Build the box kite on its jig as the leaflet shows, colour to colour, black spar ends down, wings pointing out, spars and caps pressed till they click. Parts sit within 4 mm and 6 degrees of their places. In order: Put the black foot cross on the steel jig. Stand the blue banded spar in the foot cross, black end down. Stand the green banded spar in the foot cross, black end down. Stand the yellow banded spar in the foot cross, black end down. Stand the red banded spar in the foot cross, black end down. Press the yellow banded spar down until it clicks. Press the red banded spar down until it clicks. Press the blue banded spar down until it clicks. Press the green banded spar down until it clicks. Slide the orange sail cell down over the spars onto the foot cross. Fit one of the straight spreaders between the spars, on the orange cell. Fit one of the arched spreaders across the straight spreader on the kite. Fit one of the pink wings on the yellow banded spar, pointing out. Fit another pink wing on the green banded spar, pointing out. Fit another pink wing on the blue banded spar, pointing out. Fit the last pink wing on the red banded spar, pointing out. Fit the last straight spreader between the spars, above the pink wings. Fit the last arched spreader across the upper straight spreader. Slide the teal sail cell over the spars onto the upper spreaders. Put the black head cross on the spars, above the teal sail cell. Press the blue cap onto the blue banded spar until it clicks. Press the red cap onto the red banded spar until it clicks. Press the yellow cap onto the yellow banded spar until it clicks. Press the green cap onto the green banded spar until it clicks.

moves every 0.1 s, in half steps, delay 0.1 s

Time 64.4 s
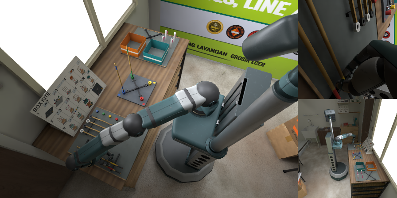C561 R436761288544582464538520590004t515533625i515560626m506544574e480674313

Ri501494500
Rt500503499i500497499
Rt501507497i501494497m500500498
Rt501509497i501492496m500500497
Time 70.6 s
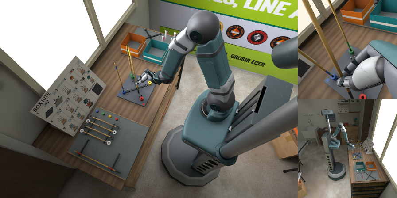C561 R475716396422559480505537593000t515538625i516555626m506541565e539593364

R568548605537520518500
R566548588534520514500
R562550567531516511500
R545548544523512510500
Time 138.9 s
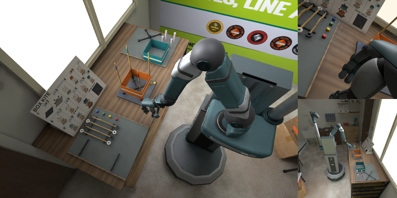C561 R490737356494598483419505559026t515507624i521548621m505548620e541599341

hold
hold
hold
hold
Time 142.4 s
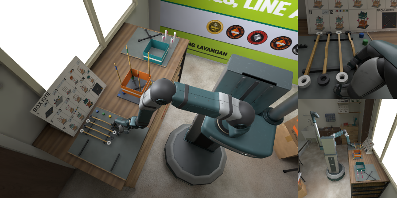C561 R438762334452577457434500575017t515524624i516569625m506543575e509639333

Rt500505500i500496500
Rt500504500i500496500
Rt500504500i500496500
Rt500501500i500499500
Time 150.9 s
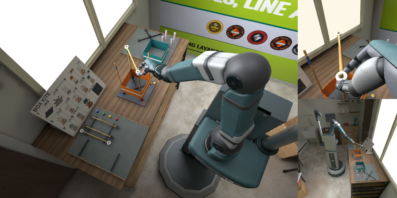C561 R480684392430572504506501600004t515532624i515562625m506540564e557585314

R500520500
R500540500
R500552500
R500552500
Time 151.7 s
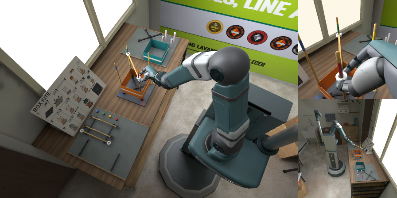C561 R480698392430572504506501600004t515532624i515562625m506540564e548590324

R502552500
R500552502
R500552502
R500554500
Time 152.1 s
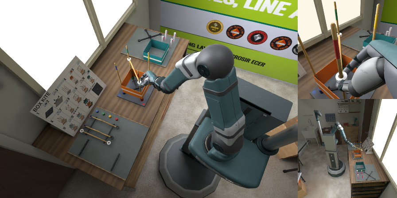C561 R481711392431572503506502600004t515532624i515562625m506540564e542595331

R502552500
R502552500
R500552500
R500552500
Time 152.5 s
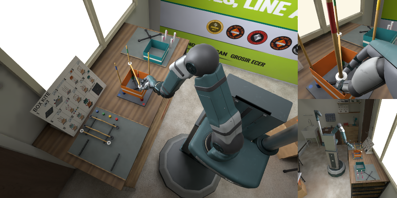C561 R481722392431572503506501600004t515532624i515562625m506540564e536602339

R500544500
R502536500
R502528500
R502526500
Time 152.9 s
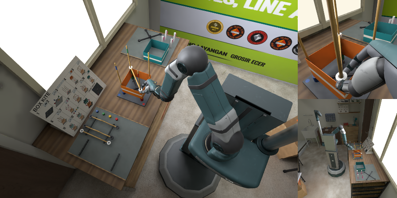C561 R480730392431572503506502600004t515532624i515562625m506540564e531610345

R500514500
R500506500
hold
hold
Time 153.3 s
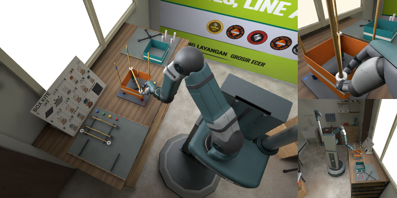C561 R480735392431572503506501600004t515532624i515562625m506540564e530612347

R500500500498500500500t501510497i502491497
Rt500501500i500500501
Rt500498500i500502500
Rt500496500i500504500
Rt500492499i500506499m500500502
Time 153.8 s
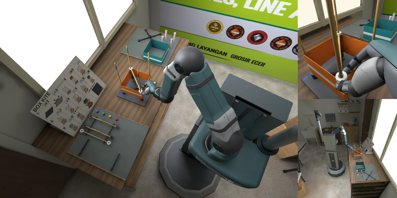C561 R481735392431573503506502600007t515531625i515564626m506540564e530612347

Ri500507500m501501503
Rt500496500i499503500m501501506
Rm501501506
Ri500499500m500501505
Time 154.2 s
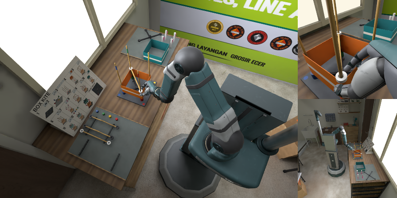C561 R481735392431573503506502600017t515524624i515571625m506541567e530612347

hold
hold
R514482499500502500500m500501502
R528466497500504500500
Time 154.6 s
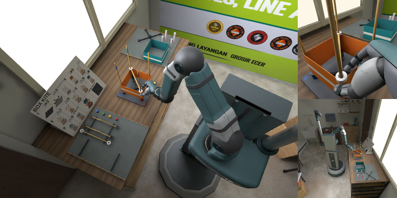C561 R481734392431573503506502600017t515524624i515570625m506542572e530612347

R529468487502500498500
R520480476505494494500m500501501
R506492458507486489500m500501501
R494502441508478485500
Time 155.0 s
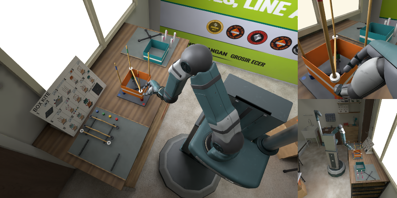C561 R486729389433574504506500600018t515524624i515570625m507543573e534607343

R471510427510468483500
R448516420512460481500
R426522418514456481500
R414528415512454481500
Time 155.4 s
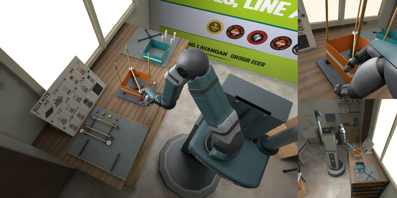C561 R479731373444583495480492598018t515524624i515570625m507543574e530605338

R406532414510456483500
R402534418506458484500
R401540422501464486500
R401544424499468486500
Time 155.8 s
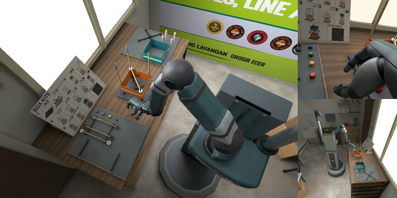C561 R461739357458589485451491586018t515524624i515570625m507543574e519609331

R410546435495476487500
R423546446495482489500
R445538462495488491500
R466530477497494494500
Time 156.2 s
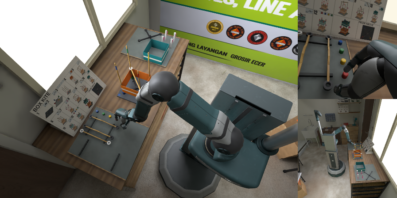C561 R444749344469592477436498577018t515524624i515570625m507543574e508617325

R485516488
hold
hold
R498500500500500500500
R498500500
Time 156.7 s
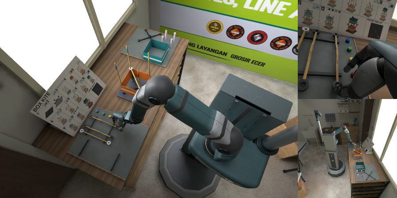C561 R442751342471592475435500576018t515524624i515570625m507543574e505621324

R500502500
R500516500
R500532500
R500538500
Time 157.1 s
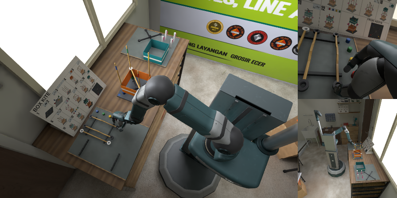C561 R441753342471593475435500576018t515524624i515570625m507543574e504622324

R500534500
R500528500
R500522500
R500512500
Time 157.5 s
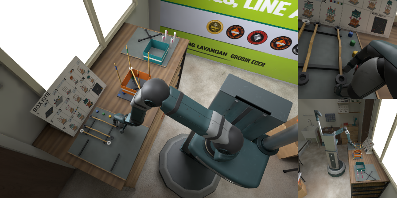C561 R441759342471593475435500576018t515524624i515570625m507543574e501628326

hold
hold
hold
Rt501505500i500496500
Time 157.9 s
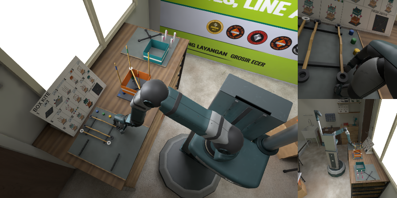C561 R441762342471593475435500576018t515524624i515570625m507543574e500630326

hold
Rt500505500i500496500
Rt500504500i500496500
Rt500504500i500496500
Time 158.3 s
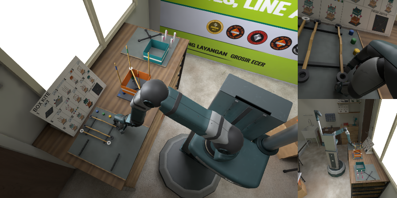C561 R441762342471593475435500576011t515529624i515566625m507543574e500630326

Rt500504500i500495500
Rt500499500i500499500
Rt500506498i501493498m500500499
Rt501514495i502486495m500500497
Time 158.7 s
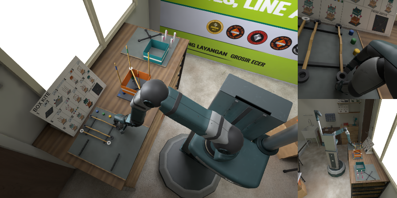C561 R441761342471592475435500576009t515530625i515564626m507543574e501630326

Rt502520493i503482493
Rm500500497
Ri503482494m500500497
Rm500500497
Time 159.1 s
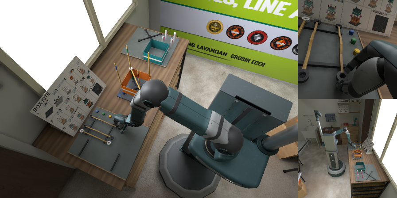C561 R441762342471593475435500576006t515532624i516562625m507544571e501630326

Rm500500497
hold
Rm499497497
Rm499497497
Rm499497497
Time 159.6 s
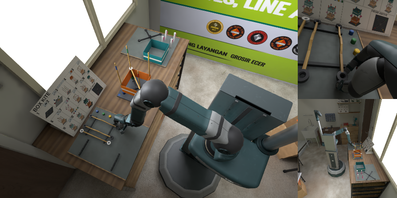C561 R441762342471593475435500576006t515532624i516562625m507543567e501630326

hold
hold
hold
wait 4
R500474500
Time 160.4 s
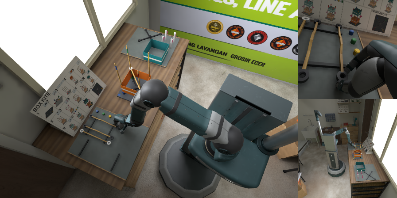C561 R441762342471593475435500576004t515532624i516562625m506540564e501630326

R496448498
R483430486500496500500
R467424473500492500500
R448412461500488500500
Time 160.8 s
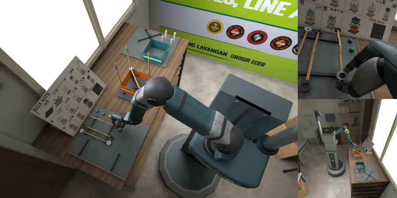C561 R440753341471592475434500576004t516532624i516563625m506540564e504622324

R438402452500486500500
R433398447500486500500
R431400445500486500500
R431400445500486500500
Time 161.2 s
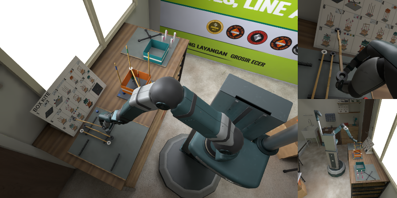C561 R426730331474593473427500568004t516532624i516563625m506540564e510611315

R431400443500486500500
R432398441500488500500
R432400441500488500500
R433400443500488500500
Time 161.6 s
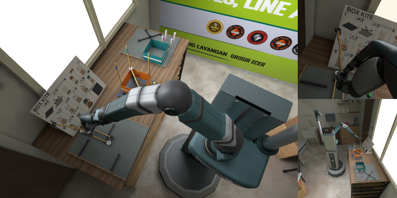C561 R412709319477593470421500561004t516532624i515563625m506540564e514605308

R433400441500488500500
R434400441500488500500
R433402441500490500500
R437408446500490502500
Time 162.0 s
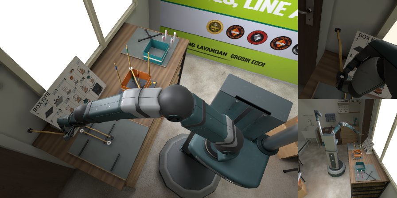C561 R399688308480593469416500554004t516532624i515563625m506540564e515604303

R445418450500492502500
R458436462500494500500
R473458473500496500500
R485478484
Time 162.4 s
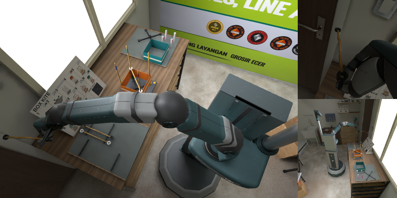C561 R389674299482593468413500550004t516532624i515563625m506540564e511607300

hold
R500498498500500502500
R500500500
hold
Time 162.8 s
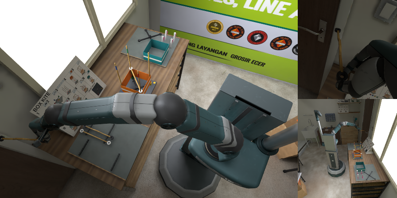C561 R387671297481593467413500549004t516532624i515563625m506540564e510608299

hold
hold
B499500500
B496500501
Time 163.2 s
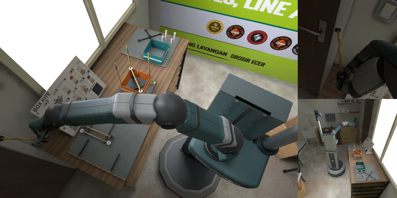C561 R387671297481593467413500549004t516532624i515563625m506540564e511607299

B490500503
B484500505
B479500507
B475500509
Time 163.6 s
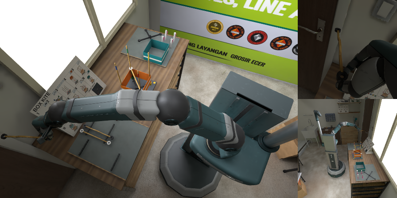C561 R390671301481593467412500548004t516532624i515563625m506540564e513607302

B469500511
B464499512
B459499513
B455499513
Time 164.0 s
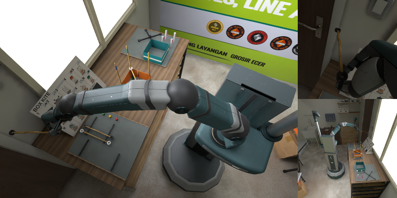C561 R398671306482593467411500546004t516532624i515563625m506540564e520607311

B451499513
B447499514
B442499515
B439499516
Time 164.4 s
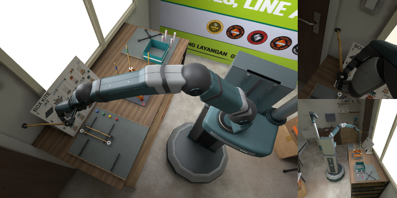C561 R408671315484593466410500543004t516532624i515563625m506540564e531607325

B436499516
B433499517
B430499518
B429498519
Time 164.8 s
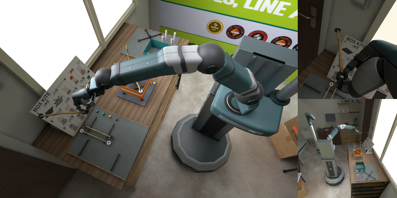C561 R424671331485593465407500538004t516532624i515563625m506540564e545607345

B427498519
B425498519
B423499518
B423499519
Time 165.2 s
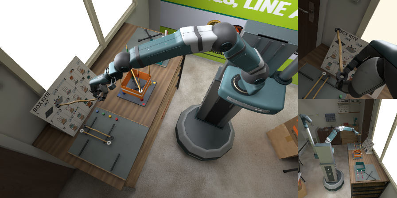C561 R438671346487593465406499533004t516532624i515563625m506540564e559607369

B422498520
R501500496 B423498521
B423498519
R499500502 B423499518
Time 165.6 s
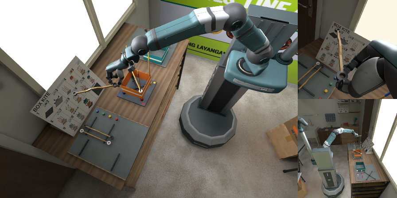C561 R456671367490593464404499527004t516532624i515563625m506540564e573607395

B424499519
B426499519
R500500496 B428498520
B430499519
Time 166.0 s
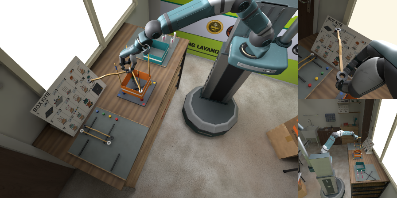C561 R469671387492593463402499521004t516532624i515563625m506540564e585607421

R499500502 B433499517
B436499516
B438499516
B442499515
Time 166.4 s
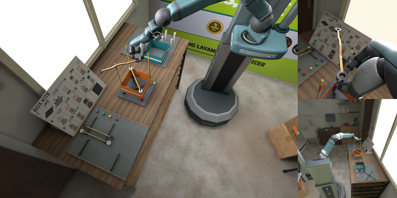C561 R481671404494593463401500516004t516532624i515563625m506540564e595607445

B446499514
B450499513
B454499511
B458499510
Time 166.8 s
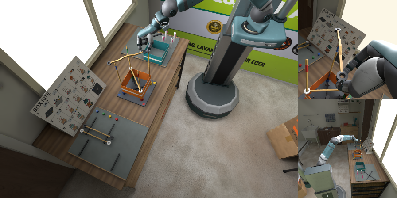C561 R489671419495593463401499512004t516532624i515563625m506540564e602607465

B463499509
B468500507
B473500506
B478500505
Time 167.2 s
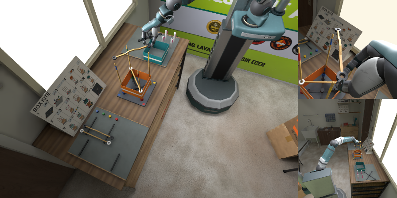C561 R494671430496593463400499510004t516532624i515563625m506540564e606607479

B484500505
B489500503
hold
hold
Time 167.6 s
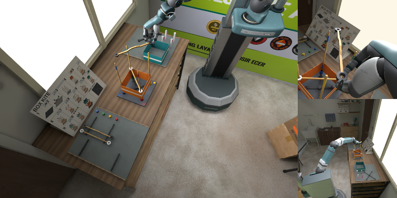C561 R496671434496593463400499508004t516532624i515563625m506540564e608607486

hold
hold
hold
hold
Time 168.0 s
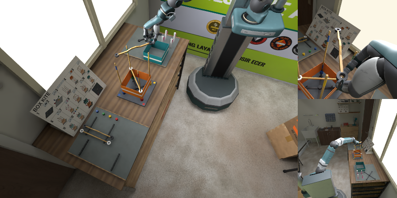C561 R496671433496593463400500508004t516532624i515563625m506540564e608607486

hold
R491508479496500502500
R485516459493498508500
R483522458493498508500
